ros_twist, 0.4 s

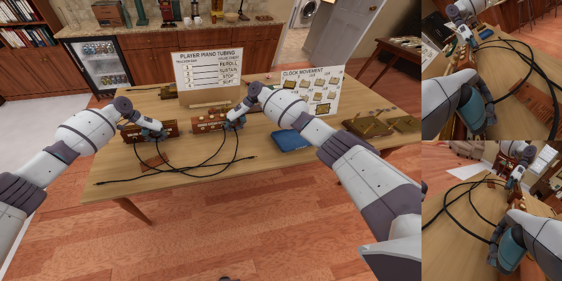R 764 -235 837, -7 -5 -100, 1 100 -6, 0, tips 24 45 132, 27 70 136, 9 55 79. L 740 204 837, -8 5 -100, -12 99 6, 0, tips 24 -45 133, 27 -69 136, 8 -56 79. Base. Head -8 50. Camera 154 -10 1501, 64 -9 -77, -14 -99 0

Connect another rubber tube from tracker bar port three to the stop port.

right_twist: {linear: {x: 0.018, y: 0.000, z: 0.000}, angular: {x: 0.00, y: 0.00, z: 0.00}}
right_gripper: {position: 0.000}
right_thumb: {thumb_x: 0.000, thumb_y: 0.000, thumb_z: 0.000}
right_index: {index_x: 0.000, index_y: 0.000, index_z: 0.000}
right_middle: {middle_x: 0.000, middle_y: 0.000, middle_z: 0.000}
left_twist: {linear: {x: 0.019, y: 0.000, z: -0.002}, angular: {x: 0.00, y: 0.00, z: 0.00}}
left_gripper: {position: 0.000}
left_thumb: {thumb_x: 0.000, thumb_y: 0.000, thumb_z: 0.000}
left_index: {index_x: 0.000, index_y: 0.000, index_z: 0.000}
left_middle: {middle_x: 0.000, middle_y: 0.000, middle_z: 0.000}
cmd_vel: {linear: {x: 0.000, y: 0.000}, angular: {z: 0.000}}
head: {pan: 0.00, tilt: 0.00}
